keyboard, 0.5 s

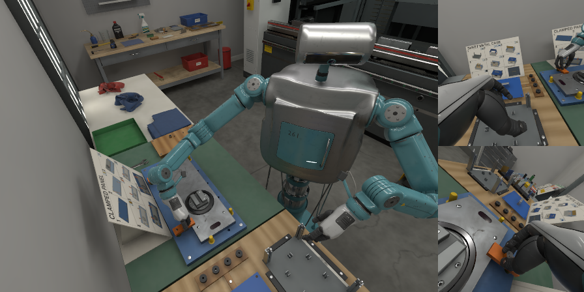R -186 780 463, 0 100 1, 51 1 -86, 11, tips 15 31 124, 24 53 126, 7 61 126. L 241 656 354, -37 87 33, 65 -1 76, 37, tips 15 -11 124, 15 -82 126, 6 -44 74. Base. Camera 828, -4 65 76, 100 7 0

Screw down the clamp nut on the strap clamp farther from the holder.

R> d2 e54 x11 thumb 1 8 -2 index -1 -5 -2 middle -1 -6 -2
